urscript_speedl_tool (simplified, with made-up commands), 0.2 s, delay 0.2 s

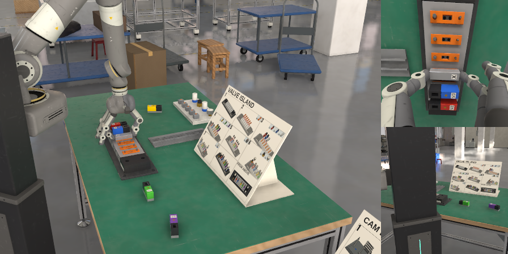R -274 743 1523, 0 100 0, -93 0 -37, 66, tips 0 -46 175, 30 95 176, 0 44 177, -30 98 175. Base. Camera 809, 0 42 91, 100 0 0

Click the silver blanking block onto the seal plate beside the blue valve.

speedl(in_tool([-0.001, -0.001, -0.003, 0.00, 0.00, 0.00]), a=5)
rq_move(121)
set_thumb([0.000, -0.019, 0.000])
set_index([0.000, 0.080, -0.041])
set_middle([0.000, 0.021, 0.002])
set_ring([0.000, 0.086, -0.053])
set_base([0.000, 0.000, 0.00])
